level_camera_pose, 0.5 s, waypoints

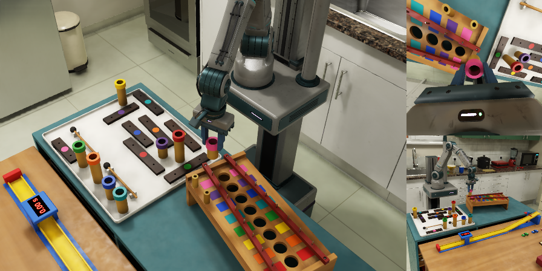R 26 948 980, -1 100 1, -86 -1 51, 40. Base. Camera 1181, 0 68 73, 100 0 0
R506737495499600501414499551040 B500500500

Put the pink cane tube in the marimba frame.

R515747486500600501414499551030
